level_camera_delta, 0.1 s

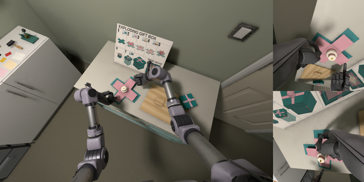R -37 706 381, -97 23 -3, 22 94 26, 0, tips 32 78 95, 26 110 121, 5 40 64, -11 37 59, -27 37 55. L -141 703 270, 84 24 48, 7 -94 34, 0, tips 33 -78 94, 26 -110 121, 5 -40 64, -11 -37 59, -27 -36 54. Base. Head -10 68. Camera 804, 0 93 38, 100 0 0

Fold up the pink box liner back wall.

R495491495500500500500t500500501i500499500m500500500r500500500l500500500 L505491504500500500500t501500500i500501501m500500500r500500500l500500500 B500500500
